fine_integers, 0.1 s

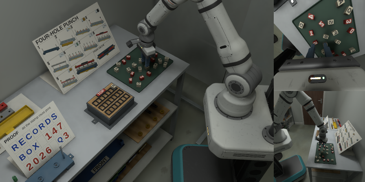R 449 -297 848, 1 0 -100, 50 -87 0, 30. Base. Camera 439 863 1948, 3 -66 -75, -100 -5 1
44935,-29651,84840,-30359,-8069,-96,2984,0,0,0

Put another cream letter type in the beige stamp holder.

40863,-34379,83103,-30809,-6277,75,2984,-32,0,0
